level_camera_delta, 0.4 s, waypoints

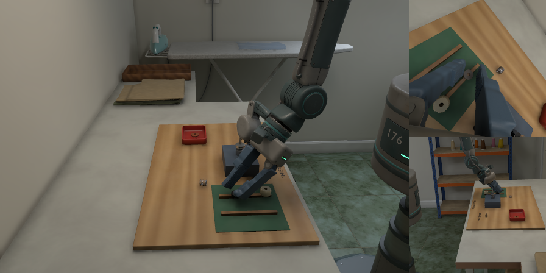R 57 427 610, -62 76 -19, -51 -20 84, 26. Camera 472, 0 45 89, 100 1 0

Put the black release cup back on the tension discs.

R501509497500500500501
